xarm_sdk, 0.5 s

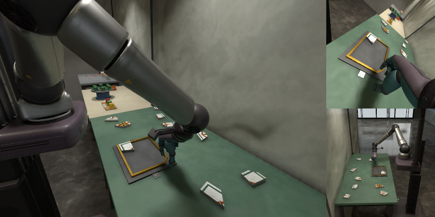R 424 -140 64, -1 2 -100, -11 99 2, 32, tips 15 14 124, 15 79 125, 6 43 74, -10 40 66, -22 39 60. Base. Camera 259 -557 425, 32 88 -35, 94 -34 0
arm.set_servo_cartesian([423.6, -139.8, 63.8, 178.9, -0.3, -173.5])
arm.set_gripper_position(288)
arm.move_thumb(15.4, 14.0, 124.5)
arm.move_index(15.2, 79.5, 125.3)
arm.move_middle(6.3, 43.5, 74.1)
arm.move_ring(-10.1, 40.3, 66.0)
arm.move_little(-21.5, 39.3, 59.6)
base.move(0.0, 0.0, 0.0)

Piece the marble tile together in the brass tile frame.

arm.set_servo_cartesian([477.4, -216.5, 63.5, 179.1, -0.3, -211.5])
arm.set_gripper_position(290)
arm.move_thumb(15.5, 13.8, 124.5)
arm.move_index(15.3, 79.6, 125.3)
arm.move_middle(6.3, 43.5, 74.3)
arm.move_ring(-10.2, 40.3, 66.1)
arm.move_little(-21.3, 39.3, 59.6)
base.move(0.0, 0.1, 0.0)
